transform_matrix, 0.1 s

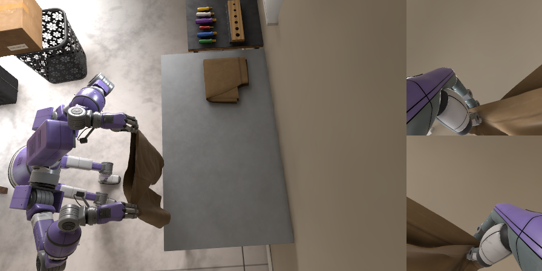R 581 -205 510, 56 11 -82, 81 16 57, 0, tips 14 39 124, 22 50 125, 3 50 126, -12 47 122. L 534 105 513, 57 5 -82, -82 -8 -57, 0, tips 14 -39 123, 22 -47 125, 4 -47 126, -12 -47 121. Base. Camera 869 -277 1627, -5 32 -95, 100 8 -2
right matrix: -0.196 0.806 0.558 0.581 0.981 0.159 0.115 -0.205 0.004 0.570 -0.822 0.510; gripper: 0.000; thumb: 0.014 0.039 0.124; index: 0.022 0.050 0.125; middle: 0.003 0.050 0.126; ring: -0.012 0.047 0.122
left matrix: 0.094 -0.816 0.570 0.534 -0.996 -0.079 0.052 0.105 0.002 -0.572 -0.820 0.513; gripper: 0.000; thumb: 0.014 -0.039 0.123; index: 0.022 -0.047 0.125; middle: 0.004 -0.047 0.126; ring: -0.012 -0.047 0.121
base: 0.000 0.000 0.000

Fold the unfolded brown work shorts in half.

right matrix: -0.197 0.806 0.558 0.580 0.980 0.159 0.116 -0.206 0.005 0.570 -0.821 0.511; thumb: 0.022 0.084 0.097; index: 0.017 0.021 0.110; middle: 0.005 0.034 0.117; ring: -0.012 0.047 0.121
left matrix: 0.095 -0.816 0.569 0.533 -0.995 -0.078 0.054 0.105 0.000 -0.572 -0.820 0.513; thumb: 0.021 -0.078 0.099; index: 0.017 -0.022 0.110; middle: 0.005 -0.034 0.117
